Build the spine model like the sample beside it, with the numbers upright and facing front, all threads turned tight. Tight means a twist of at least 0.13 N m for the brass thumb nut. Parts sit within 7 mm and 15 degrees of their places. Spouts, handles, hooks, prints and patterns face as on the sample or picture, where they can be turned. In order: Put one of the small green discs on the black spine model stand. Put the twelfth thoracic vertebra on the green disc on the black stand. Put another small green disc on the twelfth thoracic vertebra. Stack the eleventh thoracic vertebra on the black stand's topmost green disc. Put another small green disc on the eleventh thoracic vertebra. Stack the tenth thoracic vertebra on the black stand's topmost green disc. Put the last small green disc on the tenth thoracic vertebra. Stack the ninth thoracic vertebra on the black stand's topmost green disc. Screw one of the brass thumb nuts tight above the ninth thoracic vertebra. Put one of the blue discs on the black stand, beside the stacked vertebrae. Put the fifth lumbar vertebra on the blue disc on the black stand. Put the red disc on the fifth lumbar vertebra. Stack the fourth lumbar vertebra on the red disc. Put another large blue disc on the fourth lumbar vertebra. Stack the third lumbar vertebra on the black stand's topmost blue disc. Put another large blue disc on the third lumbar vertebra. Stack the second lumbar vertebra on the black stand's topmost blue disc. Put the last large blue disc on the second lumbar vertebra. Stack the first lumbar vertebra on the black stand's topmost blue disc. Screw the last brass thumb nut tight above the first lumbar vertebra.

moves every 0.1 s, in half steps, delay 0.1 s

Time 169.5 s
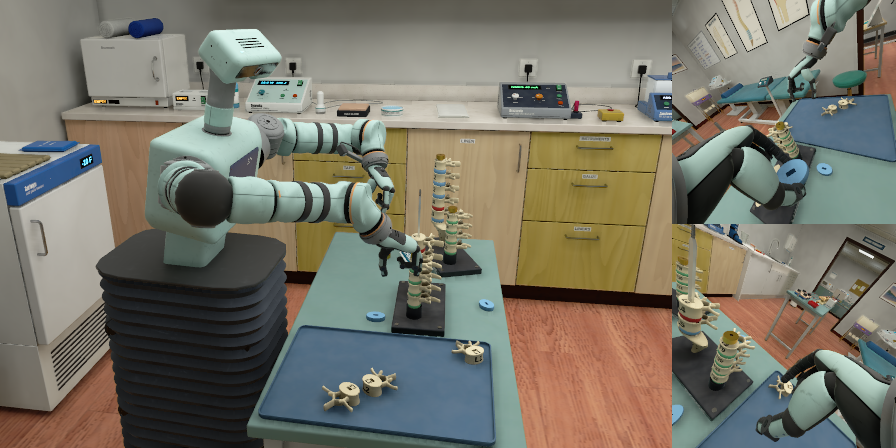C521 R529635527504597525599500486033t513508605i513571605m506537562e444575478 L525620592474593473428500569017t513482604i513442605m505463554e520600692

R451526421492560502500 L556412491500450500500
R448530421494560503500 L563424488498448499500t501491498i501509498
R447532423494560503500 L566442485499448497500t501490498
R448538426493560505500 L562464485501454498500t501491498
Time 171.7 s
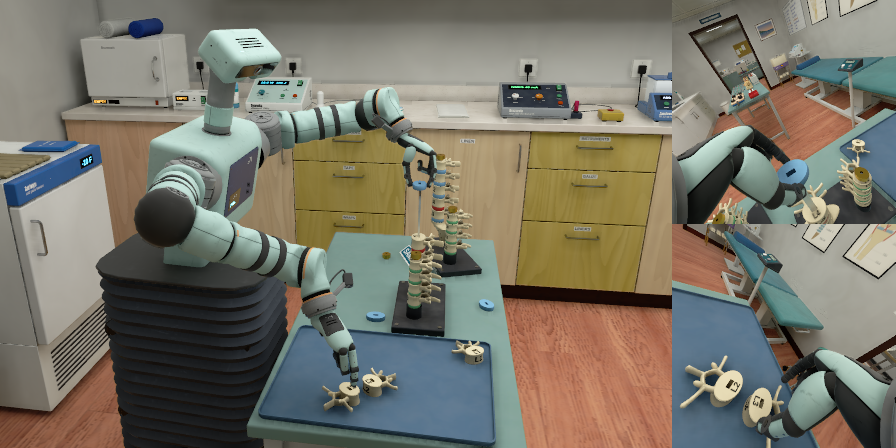C521 R504662488513599505537500407033t513508605i513571605m506537562e433581475 L548605587494593463402500517018t513482604i512441606m505462554e523583680

Lt500496499i500504499
L499498502m500501502
L501500503497502501500t500495499
L502502504497504501500t500493499i501506499
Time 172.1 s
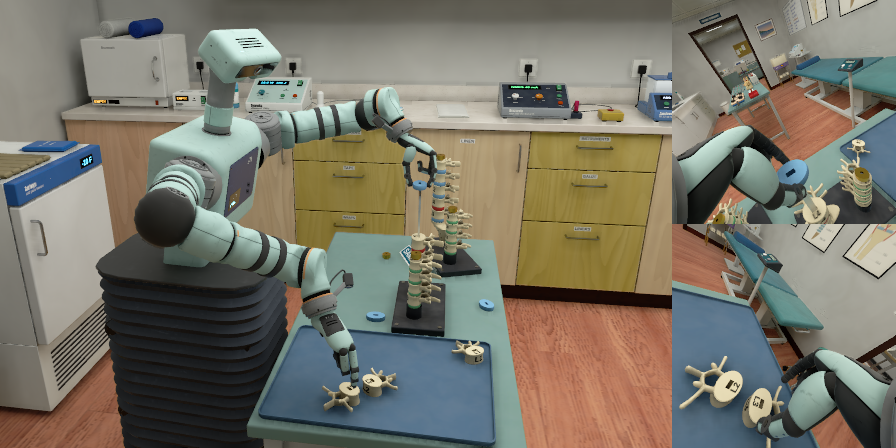C521 R504662488513599505537500407033t513508605i513571605m506537562e433581475 L548605587493592463402500518018t513482604i512441606m505464556e523584680

L501504503t500492499i501508498m500499499
L498508503m500499498
L498508503t500491499i501509498
L499508502t501491498m500499498
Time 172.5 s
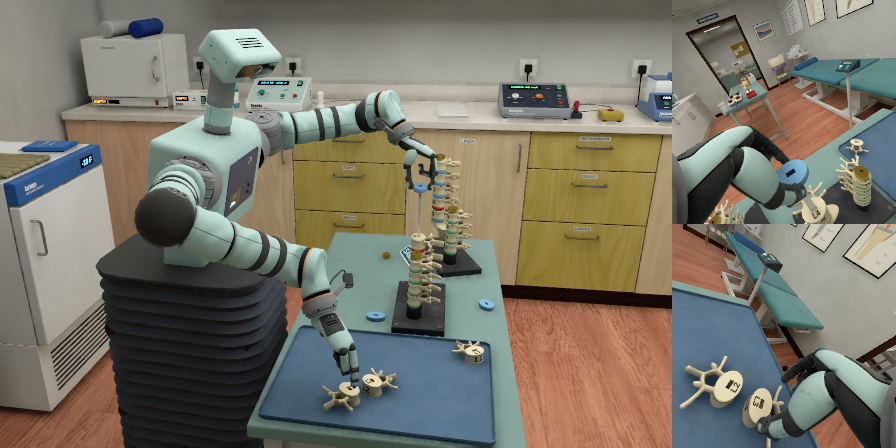C521 R504662488513599505537500407033t513508605i513571605m506537562e433581475 L548607587493592462402500519017t513482604i512441605m505463555e523586681

L497508501
L496508502
L498508503
L498508503
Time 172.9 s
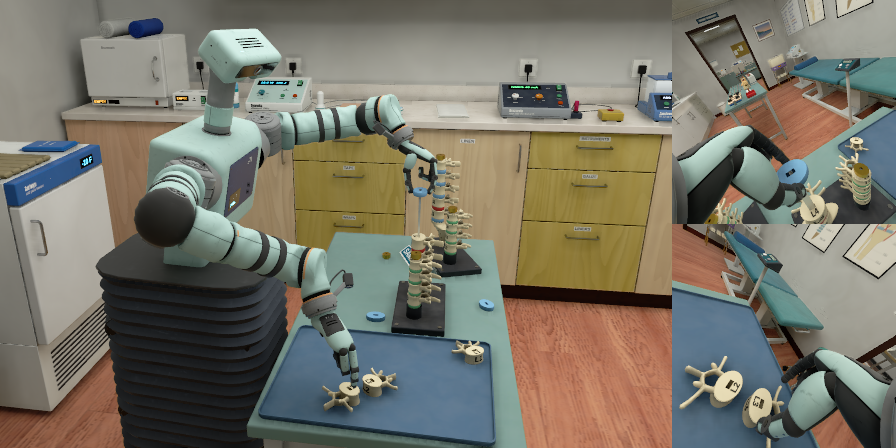C521 R504662488513599505537500407033t513508605i513571605m506537562e433581475 L548609587493592462402500519018t513482604i512441605m505462554e523587681

L499508502
L499506502
hold
hold
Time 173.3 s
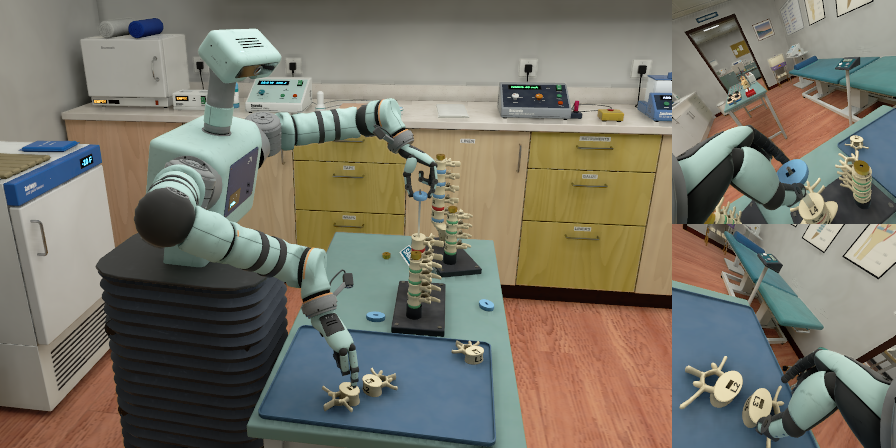C521 R504662488513599505537500407033t513508605i513571605m506537562e433581475 L548611587493592462402500519018t513482604i512441605m505462554e523588681

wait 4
L497496501
hold
hold
L498496503
L498500503
R501502503 L498514503
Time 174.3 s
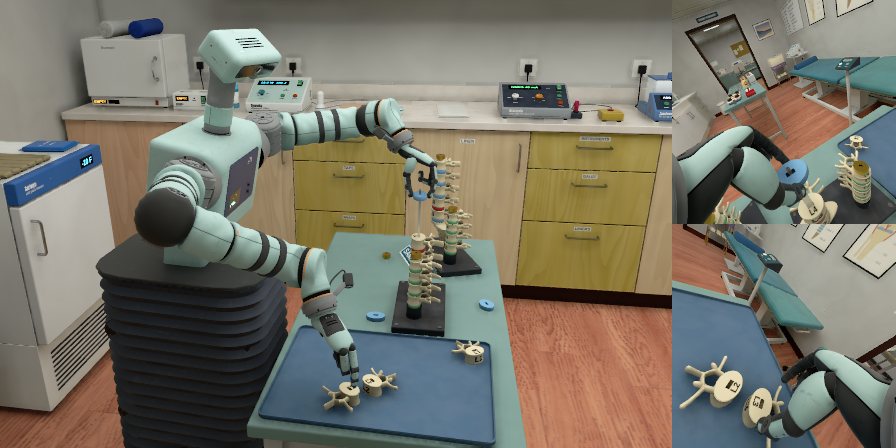C521 R504662488513599505537500407033t513508605i513571605m506537562e433581475 L548611587493592462402500519018t513482604i512441605m505462554e523588681

R502512504 L499532502
R501524505e523510504 L499558502
R503530506 L499576502
R504528505 L498574503
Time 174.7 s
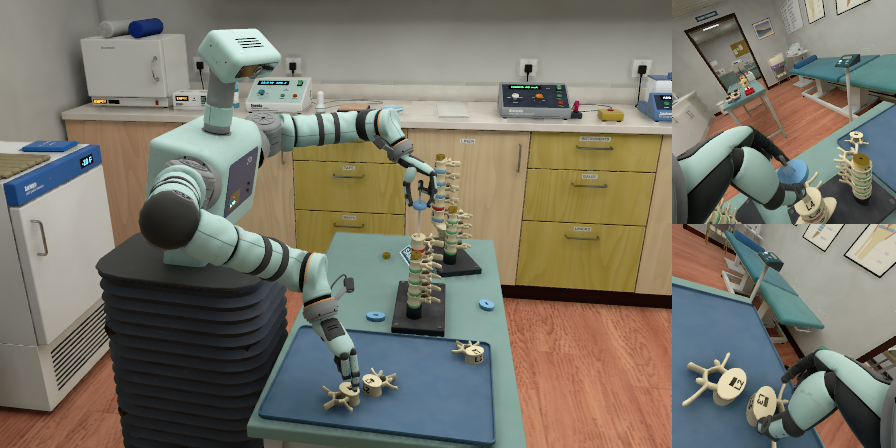C521 R504667488513599505537500407033t513508605i513571605m506537562e437583475 L548621587493592462402500519018t513482604i512441605m505462554e523596682

R501524503 L498560503t499491498m500500499
R497518501 L496538502
R497508501 L496522502
R497502501
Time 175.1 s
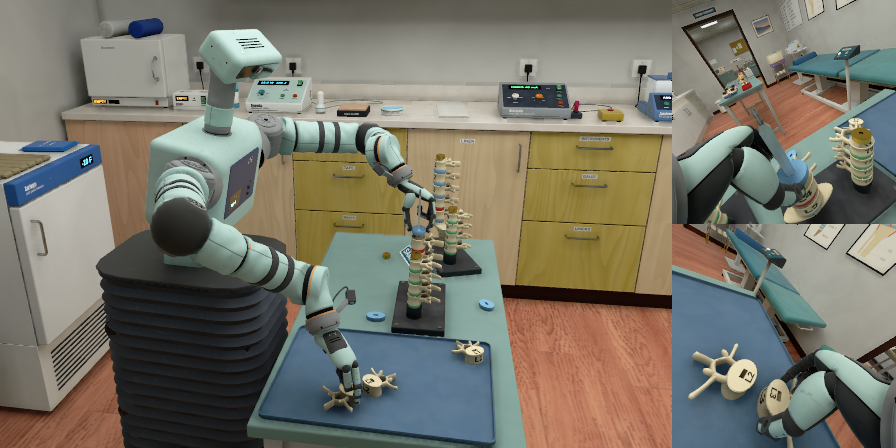C521 R505672488513599505537500407033t513508605i513571605m506537562e439586475 L548633587493592462402500519018t512482604i512441605m505462553e523603683

L499500502
hold
hold
Rt500502500i500497500 L498496503497500501500t501493499i501507499
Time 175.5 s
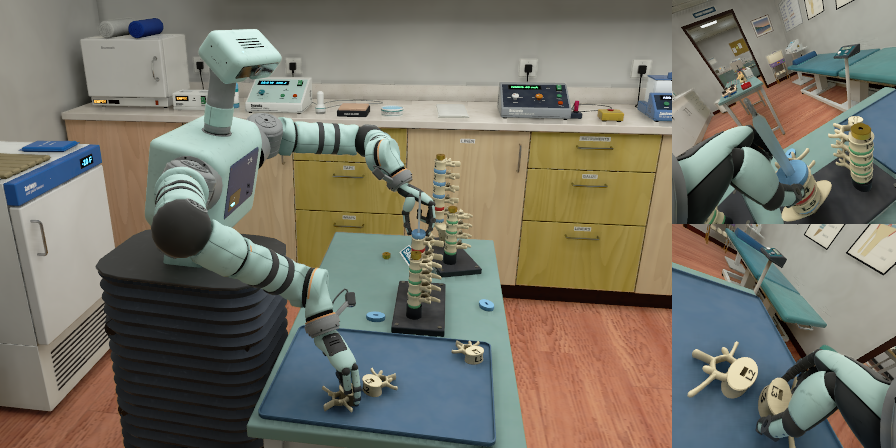C521 R505673488513599505537500407033t513508605i513571605m506537562e439586475 L548634587493592462402500519018t512482604i512441605m505462553e523603683

R498496503499500497500t500508500i500495500 Lt500498500i500502500
Rt500509500 Lt500501500i500499500
R499498502t500504500i500495500 L499494502t500501500i500499500
Rt500499500i500498500 L499478502t500502500i500498500
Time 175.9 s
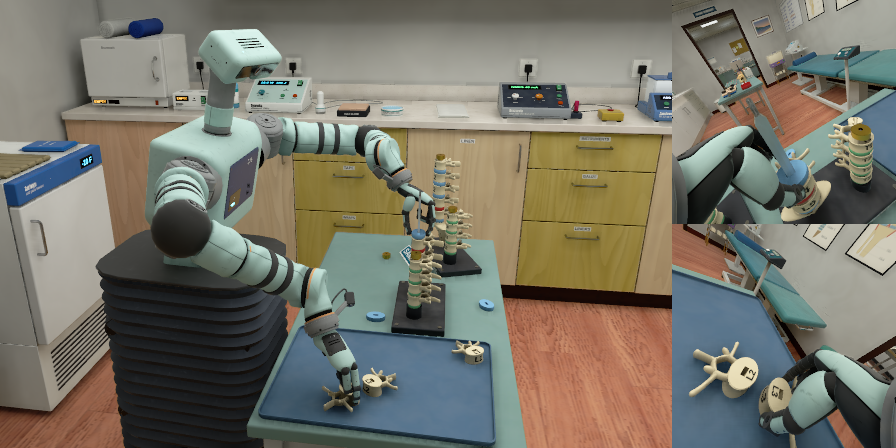C521 R505673488514599505537500407025t513514605i513567605m506537562e439586475 L548634587492592461402500519020t512483604i512440606m505462553e522603683

Rt500505499i500493499 L497458501503500499500t500502500i500498500
Rt501513498i501488498m500500498 L495428501503504499500t500506500i500493500m500500501
Rt501519496i502483497m500500497 L492402502503510499500t500505500m500501505
L485398498505520499500t501503500
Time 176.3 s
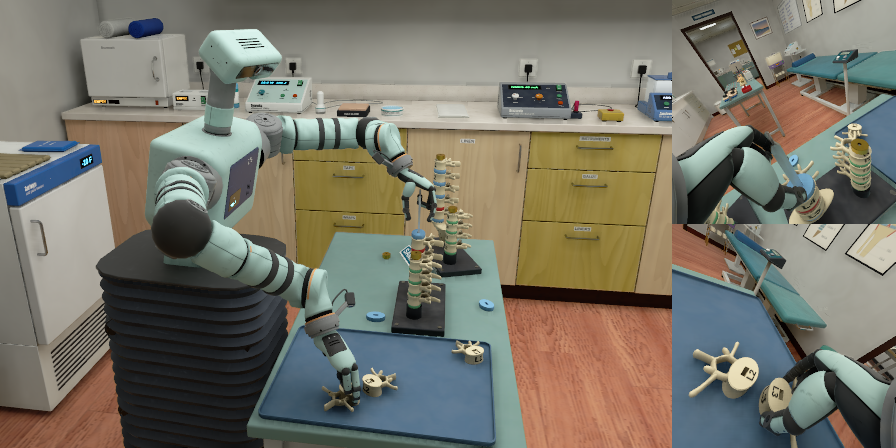C521 R505673488514599505537500407024t513514604i513564605m506537560e439586475 L547620587492593463403500523027t512487604i512434606m505462554e523594682

Rt501519496i502482496m500500497 L475410495508530498500t501501500i501499500m500500505
Rm500500497 L465444489509542496500m500500505
R499492502 L457480482513552494500
R502478508499498502500t502518496m500500497 L448516470518558489500m500501504
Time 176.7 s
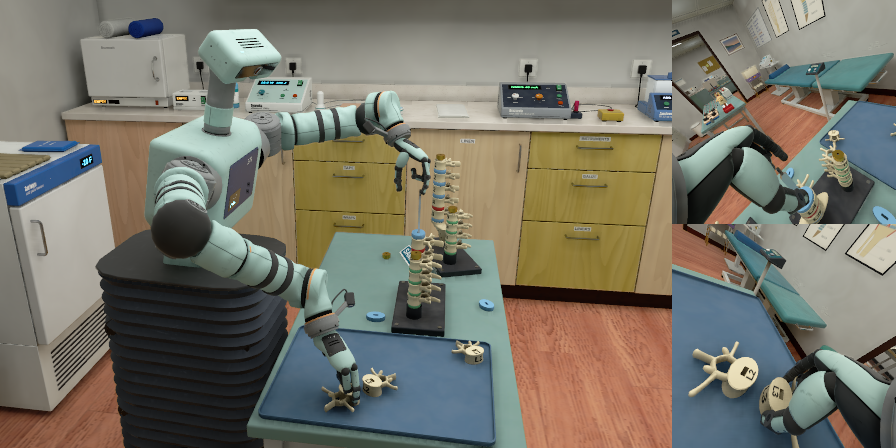C521 R505673488514599505537500407023t512515604i513564605m506537557e439586475 L540608584485596475414500551028t513488604i513433606m505463560e524587679

R508462518499492502500 L441538459518562485500
R522448543499482502500 L440556451516558484500
R537436568500470500500m500500498 L446568450515554483500
R544436583500462500500 L455578453510552483500
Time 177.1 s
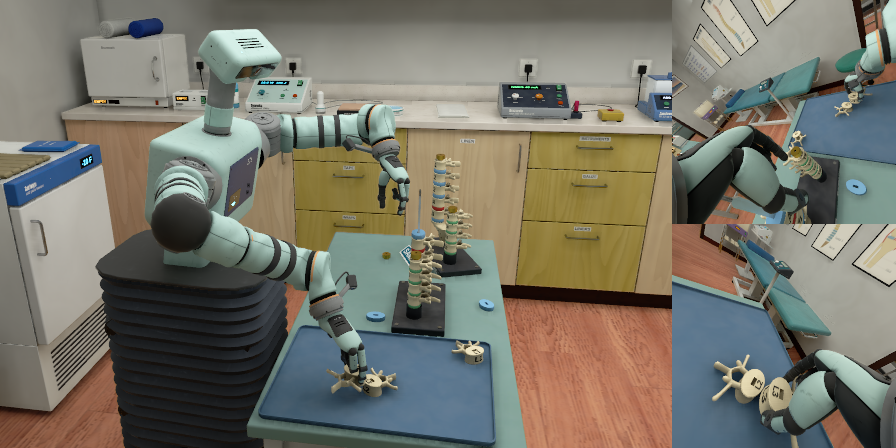C521 R510662497512599506550500413023t513515604i513564605m506537555e440583476 L528620574490599494445499584027t513488604i513433606m505464563e526594668

R547438590500458500500e539482513 L464586458506550485500e496580456
R546440592500456500500m500501499e544478516 L473594466503550490500
R544440591502454501500e542482515 L483600474501548491500
R542440591502452501500 L488604481500542493500
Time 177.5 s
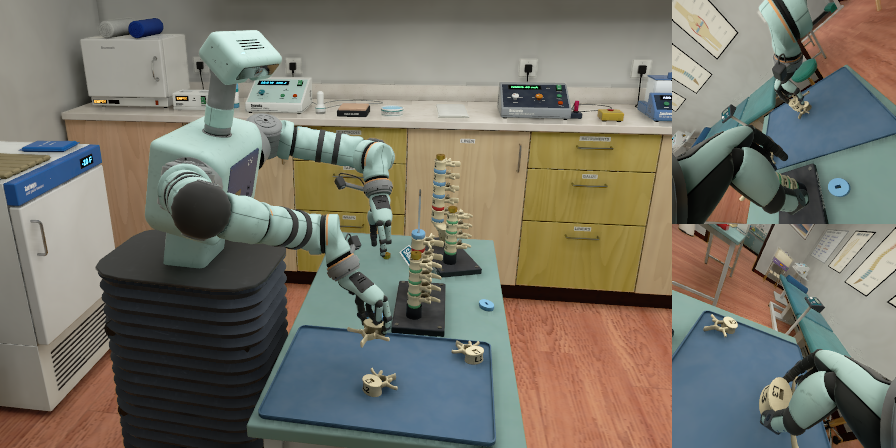C521 R520650517508599510576500435023t513515604i513564605m506537553e449579479 L522642566498600500481500598027t513488604i513433606m505464563e524613661

R540436590501450498500 L493602489499534497500
R537434588501450498500 L494588494498522499500
R535434587500450500500 L497570498499512497500
R535434587500446500500 L499548502
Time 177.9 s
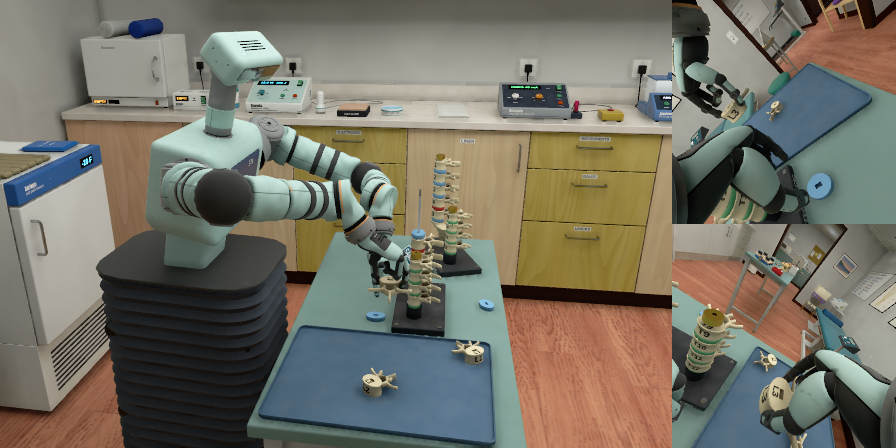C521 R528636537504599512595500468023t513515604i513564605m506538553e457575483 L522662564500600500499500600027t513488604i513433606m505464563e519626659

R534432585503446499500 L499528502
R531432583503446499500 L498512503500500500500
R529432582500444500500
R530432580500440500500
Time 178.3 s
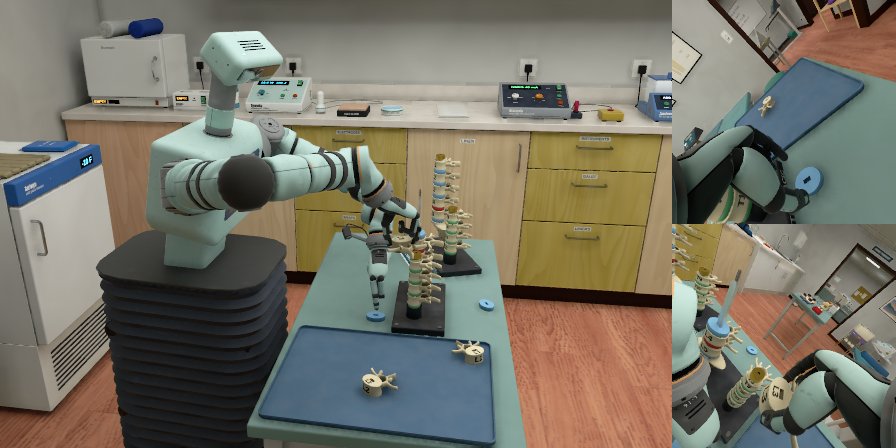C521 R535622555498599513599501510023t513515604i513564605m506538553e465571490 L522666564500600500500500600027t513488604i513433606m505464563e518628659

R529434577503438499500
R529436577503438499500
R528440574501436498500
R527446573501432498500
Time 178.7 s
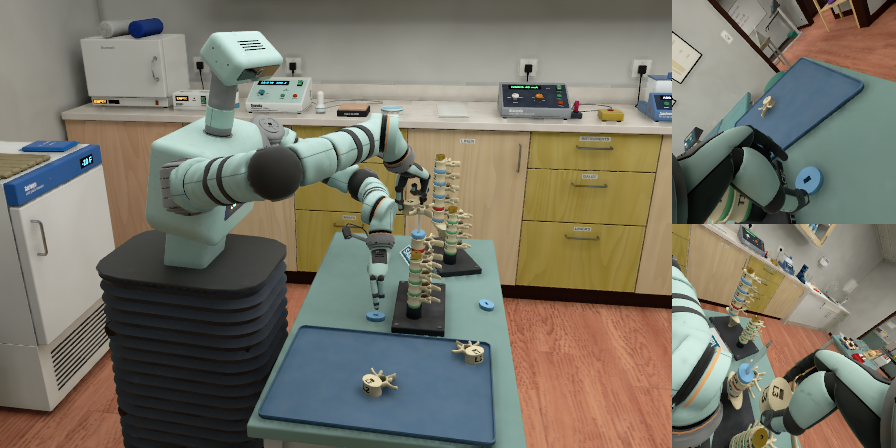C521 R542608572492599511583501556023t513515604i513564605m506538553e477571500 L522666564500600500500500600027t513488604i513433606m505464563e518628660

R525452568500434500500
R521466559500442500500
R517480547501452498500
R509496528501468498500
